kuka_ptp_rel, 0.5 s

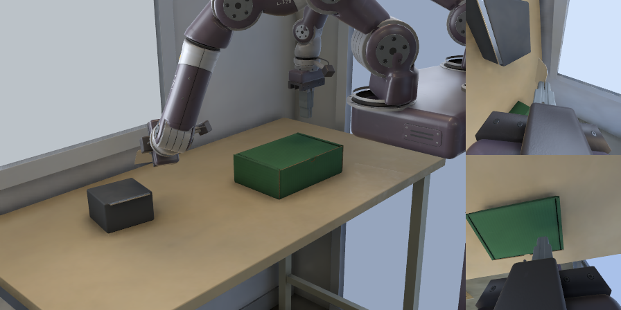R joints -16 50 -5 110 0 25 18, 451 -76 947, 0 0 -100, -4 -100 0, 0. L joints 48 45 41 73 -84 -61 112, 511 397 961, 81 -40 -43, 38 -19 90, 0. Torso joints 789. Base. Camera -543 1196 1426, 67 -66 -35, -71 -70 -3

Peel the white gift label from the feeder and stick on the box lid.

R: PTP_REL {A1 -0.05, A2 0.09, A3 -0.27, A4 0.18, A5 -0.04, A6 0.00, A7 0.08}
L: PTP_REL {A1 -13.02, A2 -0.53, A3 0.69, A4 -0.13, A5 -19.31, A6 -7.32, A7 -1.30}
L: GRIP(0.0)
